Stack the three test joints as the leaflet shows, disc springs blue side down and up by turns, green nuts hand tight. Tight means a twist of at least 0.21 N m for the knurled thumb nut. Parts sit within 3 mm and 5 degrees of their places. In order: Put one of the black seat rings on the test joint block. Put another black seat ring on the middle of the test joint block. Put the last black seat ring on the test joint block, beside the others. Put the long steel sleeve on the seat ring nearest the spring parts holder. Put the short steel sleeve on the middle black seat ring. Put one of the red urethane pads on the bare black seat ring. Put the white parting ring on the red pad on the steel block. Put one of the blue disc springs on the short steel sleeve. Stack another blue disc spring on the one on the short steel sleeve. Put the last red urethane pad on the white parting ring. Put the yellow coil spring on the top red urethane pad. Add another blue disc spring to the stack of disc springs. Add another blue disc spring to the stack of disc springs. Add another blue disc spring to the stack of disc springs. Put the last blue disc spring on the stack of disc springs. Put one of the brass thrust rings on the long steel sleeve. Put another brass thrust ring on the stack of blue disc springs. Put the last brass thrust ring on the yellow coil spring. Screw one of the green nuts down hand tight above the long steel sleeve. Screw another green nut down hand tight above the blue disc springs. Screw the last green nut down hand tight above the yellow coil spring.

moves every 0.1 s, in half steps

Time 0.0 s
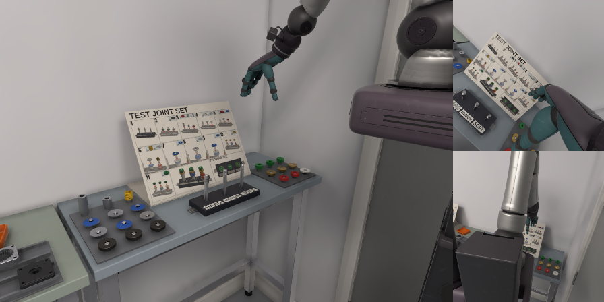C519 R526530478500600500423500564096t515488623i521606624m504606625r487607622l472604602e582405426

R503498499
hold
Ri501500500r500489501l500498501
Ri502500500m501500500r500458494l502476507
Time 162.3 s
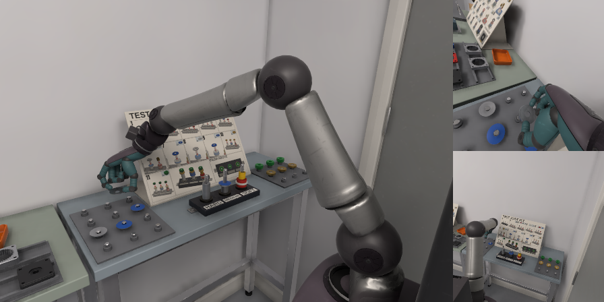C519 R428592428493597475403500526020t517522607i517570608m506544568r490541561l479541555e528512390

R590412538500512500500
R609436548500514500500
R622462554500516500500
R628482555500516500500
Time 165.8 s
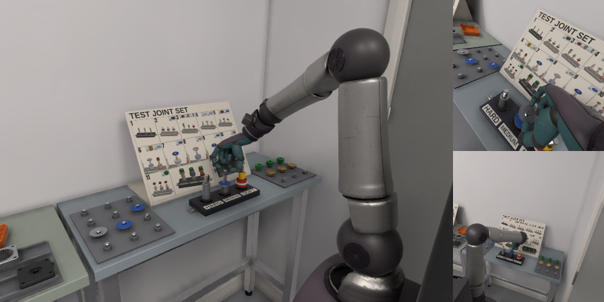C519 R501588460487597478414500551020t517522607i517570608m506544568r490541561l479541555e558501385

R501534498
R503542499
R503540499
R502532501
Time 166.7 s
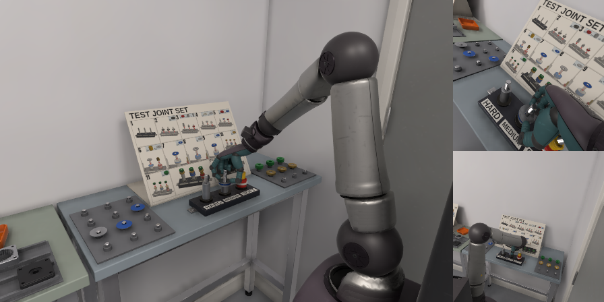C519 R501597460487597478414500551020t517522607i517570608m506544568r490541561l479541555e555502389

Rt501500500i500499500
Rt500498500i500502500
Rt499495500i499505500
Rt498492502i499509500m500500502r500500501l500500501
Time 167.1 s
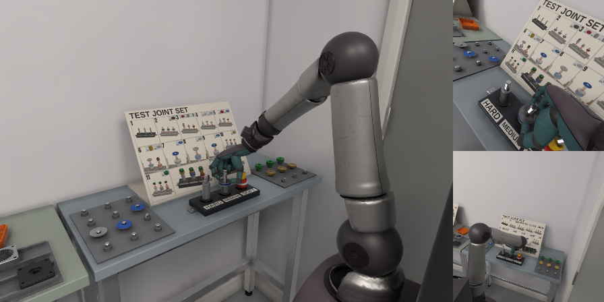C519 R501597460487597478414500551025t516519607i516573608m506544568r490541561l479541555e555502389

Rt499495501m500500504r500500502l500499502
Rm500500505r500500503l500498503
Rm500500504
Rr500500502l500500502
Rr500500502
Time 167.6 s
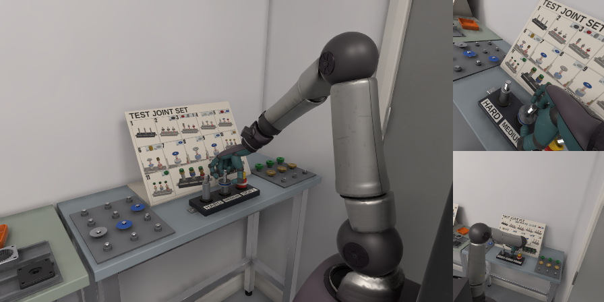C519 R501597460487597478414500551032t516515608i516579608m506543573r490541564l478539558e555502389

R503490499m500500501l501500501
R503476499
R503452499r500499501
R501428498
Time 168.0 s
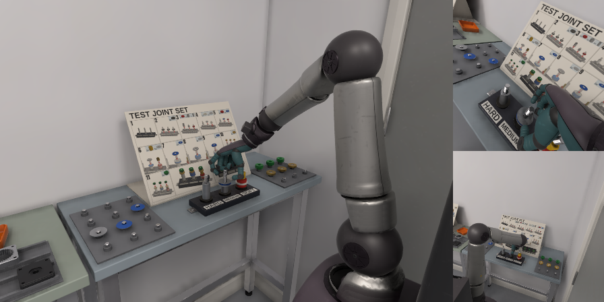C519 R501592460487597478414500551032t516515608i516579608m506543574r490540566l479539559e556501387

R490412489500498500500
R467406474500496500500
R441420455500494500500
R415444439500492500500
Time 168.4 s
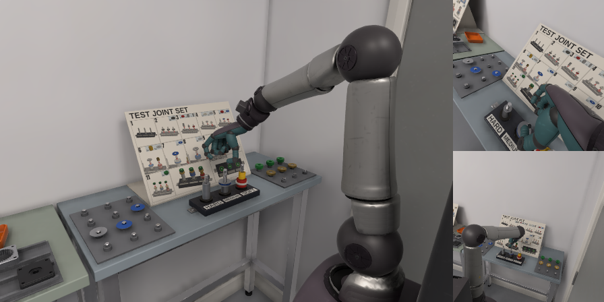C519 R494577456487597478413500549032t516515608i516579608m506543574r490540566l479539559e560500381

R401468428500490500500
R393484425500488500500
R393492423500486500500
R393496423499486502500
